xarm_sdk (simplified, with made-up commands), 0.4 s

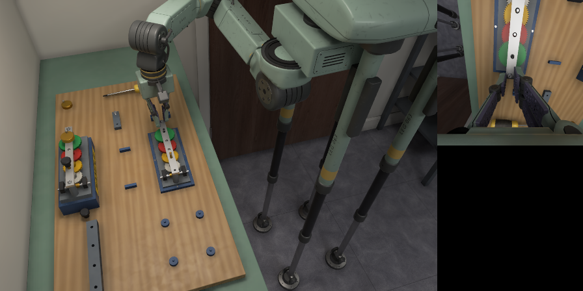R 544 -84 97, 0 0 -100, 100 6 0, 14. Base. Camera 634 658 791, -22 -63 -74, -95 33 1
arm.set_servo_cartesian([543.6, -84.4, 97.0, 180.0, 0.1, 93.2])
arm.set_gripper_position(99)
base.move(0.0, 0.0, 0.0)

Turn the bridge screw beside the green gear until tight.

arm.set_servo_cartesian([545.8, -82.9, 97.1, 180.0, 0.1, 150.2])
base.move(-0.1, -0.1, 0.0)
